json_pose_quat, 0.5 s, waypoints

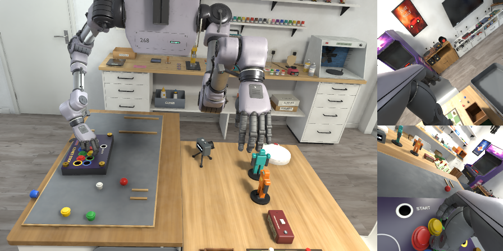R 119 -321 950, 4 2 -100, 62 78 4, 43, tips 14 17 124, 23 75 125, 5 75 125, -11 40 64, -27 38 58. L 590 256 1362, 0 0 -100, -100 0 0, 96, tips 15 12 123, 26 -105 124, 5 -106 125, -16 -106 122, -40 -102 103. Base. Camera 1207 87 1723, -87 4 -48, 1 100 7
{"right": {"position": [0.119, -0.321, 0.950], "rotation": [0.017, 0.329, 0.944, 0.016], "gripper": 0.043, "thumb": [0.014, 0.017, 0.124], "index": [0.023, 0.075, 0.125], "middle": [0.005, 0.075, 0.125], "ring": [-0.011, 0.040, 0.064], "little": [-0.027, 0.038, 0.058]}, "left": {"position": [0.590, 0.256, 1.362], "rotation": [0.000, -0.707, 0.707, 0.000], "gripper": 0.096, "thumb": [0.015, 0.012, 0.123], "index": [0.026, -0.105, 0.124], "middle": [0.005, -0.106, 0.125], "ring": [-0.016, -0.106, 0.122], "little": [-0.040, -0.102, 0.103]}, "base": [0.000, 0.000, 0.000]}

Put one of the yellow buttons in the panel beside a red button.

{"right": {"position": [0.118, -0.322, 0.963], "rotation": [0.016, 0.329, 0.944, 0.016], "thumb": [0.015, 0.017, 0.125], "middle": [0.005, 0.076, 0.125], "ring": [-0.011, 0.040, 0.065], "little": [-0.027, 0.038, 0.059]}, "left": {"position": [0.589, 0.256, 1.362]}}
